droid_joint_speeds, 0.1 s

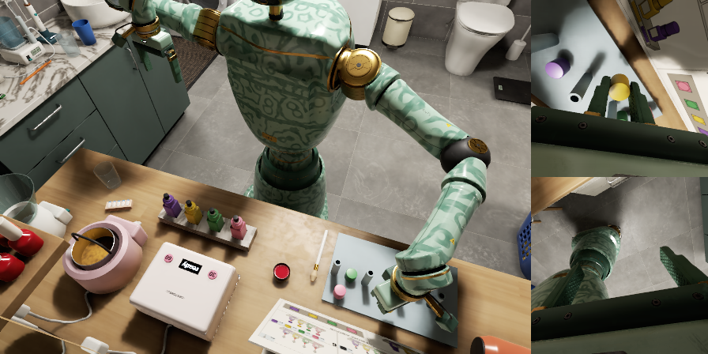R joints 148 74 -98 141 -99 129 -156, 289 -281 284, 0 0 -100, 0 -100 0, 110. L joints 69 73 -57 83 116 -110 -84, 486 531 72, 0 1 -100, 81 -59 0, 27. Torso joints 252. Base. Camera 792 431 805, -50 -36 -79, -54 84 -4

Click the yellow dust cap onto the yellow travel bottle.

[0.00, 0.00, 0.00, 0.00, 0.00, 0.00, 0.00, 0.00, 0.60, -0.17, -0.12, 0.64, 0.65, -0.88, 1.31, 1.00, 0.000, 0.000, 0.000, 0.00]
